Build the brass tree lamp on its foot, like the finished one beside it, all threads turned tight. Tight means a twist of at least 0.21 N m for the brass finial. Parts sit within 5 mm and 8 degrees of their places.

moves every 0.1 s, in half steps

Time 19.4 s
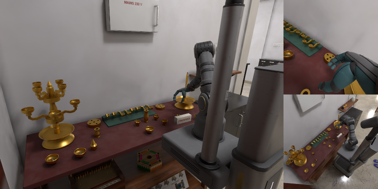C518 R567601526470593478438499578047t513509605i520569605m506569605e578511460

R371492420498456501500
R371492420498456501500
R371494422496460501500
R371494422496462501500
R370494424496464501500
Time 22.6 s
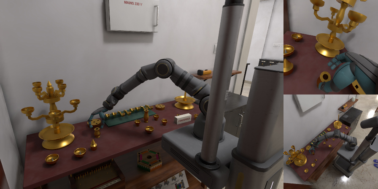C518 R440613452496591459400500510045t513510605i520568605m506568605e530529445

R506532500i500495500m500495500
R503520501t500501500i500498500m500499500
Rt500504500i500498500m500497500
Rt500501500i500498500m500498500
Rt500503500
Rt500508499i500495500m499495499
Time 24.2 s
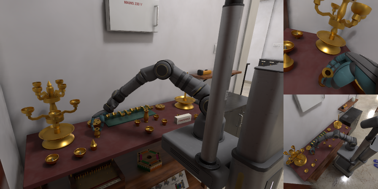C518 R441616452496591460401500510021t513522604i520556605m506555605e529531446

R501476502i499493499m500495499
R501468502
R503470501m499494498
R503478501t501511497
Rt502513497i499493498m499494498
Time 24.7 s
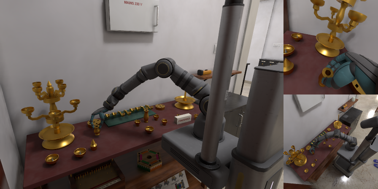C518 R441612452496591460401500510021t512522604i520556606m505555605e530529445

Rt502514496i499492497
Rt502515496m500493498
Ri499492498
hold
hold
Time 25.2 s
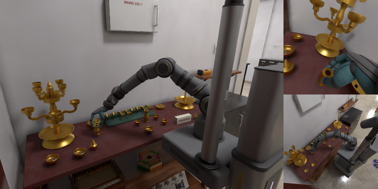C518 R441611452496591460401500510020t513522604i520556605m505554605e530529445

hold
R503496503
hold
hold
hold
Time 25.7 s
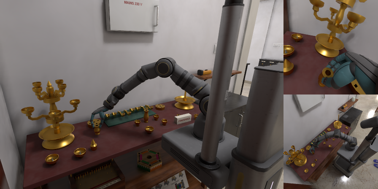C518 R441611452496591460401500510020t513522604i520555605m505554605e530528445

R515478512500504500500
R530460526500510500500
R556442552500516500500
R581438574500520500500
R599440590500522500500
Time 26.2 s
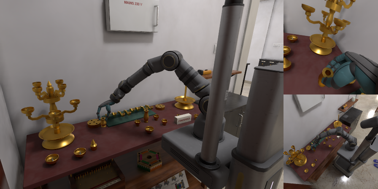C518 R450602461492591460402500519020t513522604i520555605m505554605e537521446

R607444596500520500500
R610448597500520500500
R610450597500518500500
R610452597500518500500
R611452599500518500500e551472495
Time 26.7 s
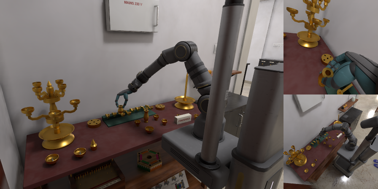C518 R473592482486592462406499533020t513522604i520555605m505554605e552510447

R611452599502518499500
R612452597500520500500
R612450597500522500500
R613450594500524500500
R612450592502528499500
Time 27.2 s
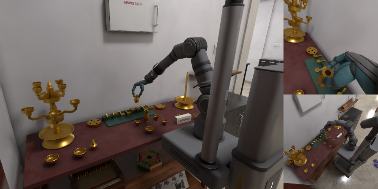C518 R497582502480592466412499548020t513522604i520555605m505554605e562506446

R612448590502532499500
R614446590500536500500
R616446589500540500500
R616444589500544500500
R614444585501548497500
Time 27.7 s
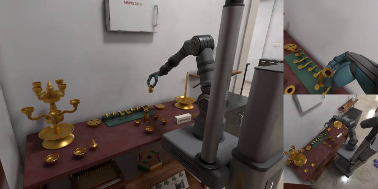C518 R520571521471592473429499571020t513522604i520555606m505554605e569504445

R616442583502552499500
R617442582502554499500
R617442580500556500500
R619440579500554500500
R617440576500554500500
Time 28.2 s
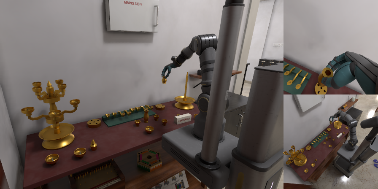C518 R545558539463592486462498593020t513522604i520555606m505554605e573503445

R619440575502550499500t500515496m500493497
R620442572502548499500
R620442572502544499500
R622444572499540498500e503524550
R622446570499536498500e508532561
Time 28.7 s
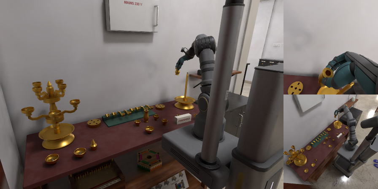C518 R571546555461592499495499600020t512522604i520555605m505554605e575505451

R618452567501530497500e517540568
R612462561502524499500
R589480548
R560496532
R531504517
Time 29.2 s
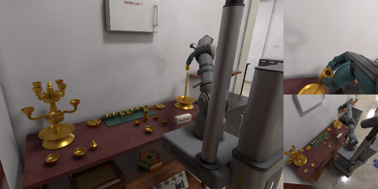C518 R590541565462592504507498600020t511522604i520555605m505554605e581514465

Rt503515496
R503500501500502500500
hold
hold
hold
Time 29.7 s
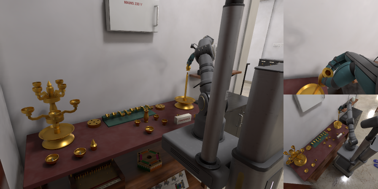C518 R591542566462592505508498600020t513522604i520555605m505554605e581515466

R498508501
R494520502
R494532502499498498500
R496536501
R498540501
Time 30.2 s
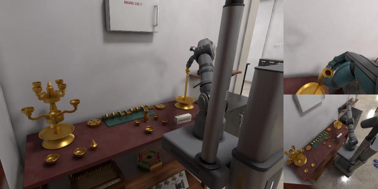C518 R591547566462593504508498600020t513522604i520555605m505554605e581515465

R500544500500500500500
R500554500
R500568500
R500588500
R500604500
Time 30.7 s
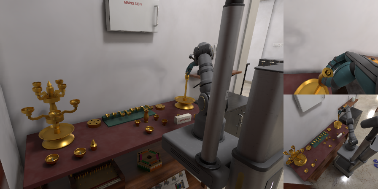C518 R590561566462592504508498600020t513522604i520555605m505554605e580514465

R500614500
R500618500
R500618500e500524525
R500616500
R500602500
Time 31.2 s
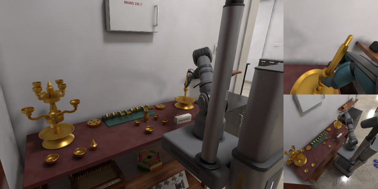C518 R591586566462592504508499600020t513522604i520555605m505554605e580518469

R500582500
R500560500
R500542500
R500524500
R500510500
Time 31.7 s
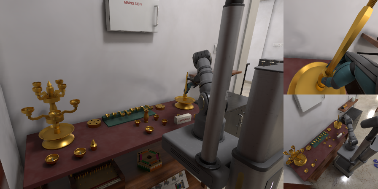C518 R591598566462592504508499600020t513522604i520555605m505554605e581522473

hold
hold
Rt500515496m500494497
hold
hold
R497500499
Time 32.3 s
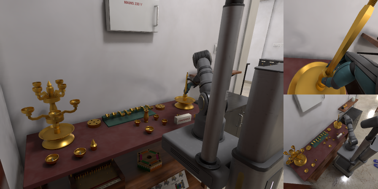C518 R591598566462592504508499600020t512522604i520555605m505554605e581522473

hold
hold
hold
Rt501511497i499494498m500495498
Rt500504499i500498499m500498499
Rt500499500i500501500m500501500
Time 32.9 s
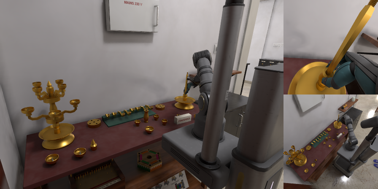C518 R590598566462592504508499600021t512522604i520555605m505555605e581522473

Rt500499500i500501500m500501500
R500500500t500498500i500502500m500502500
Rt500498500i500502500m500502500
Rt500496500i500504500m500504500
hold
Rt501498500i500503500m500503500
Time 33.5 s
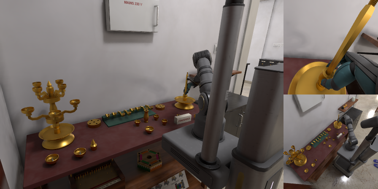C518 R590598566462592504508499600030t512517604i520560605m505560605e581522473

hold
R500498500t501498500i500502500m500503500
R502486499t500494500i500506500m500507500
R506474498t500494500i500506500
R508466497
R508466497
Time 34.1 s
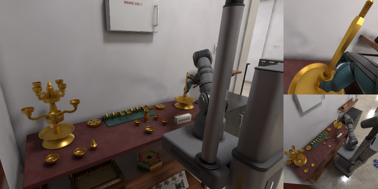C518 R591594566462592504508498600043t512512604i520567605m505567605e581521472

hold
R502488499
hold
R500498500
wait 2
R520490495500498500500t500495500i500505500m500505500
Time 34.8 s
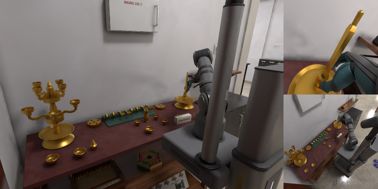C518 R592592566462592504508498600044t512511604i520567605m505567605e581520471

R542482486500496500500t500489500i500511500m500511500
R570478459500492500500t500484500i500516500m500516500
R576484431501490502500t500482499i500516499m500518500
R530488411501486502500i500511499
R468488403501484502500i500506499
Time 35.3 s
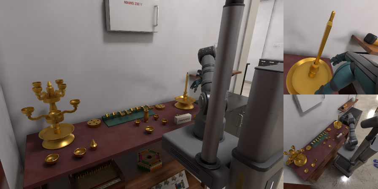C518 R603589556461592503502498600081t512492604i520587605m505587605e587516466

R413490409500484500500
R383490418500484500500
R369492429500482500500
R365494435500482500500
R364494439498482501500
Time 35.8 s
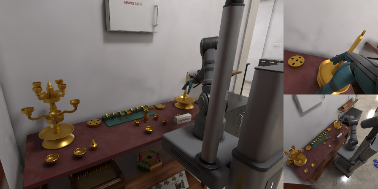C518 R580587539461592499490497599081t512490603i520589604m505589605e581505451

R363496442498484501500
R362496444498484501500
R361498447500486500500
R361500449501486502500
R361502449501488502500
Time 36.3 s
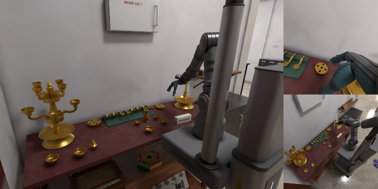C518 R551586527462592495480497598081t512490603i520589604m505589605e578501440

R361502449499490503500
R362504451498492501500
R362504451498492501500
R360506451501494502500
R360508451501494502500
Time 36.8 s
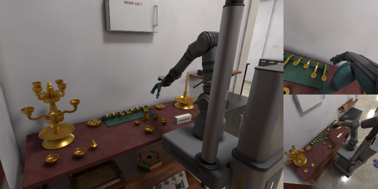C518 R521587516462592492473497596081t512490603i520589604m505589605e574500437

R360508451
R361510453501496502500
R361510453501496502500
R361514453501496502500
R361516453501496502500
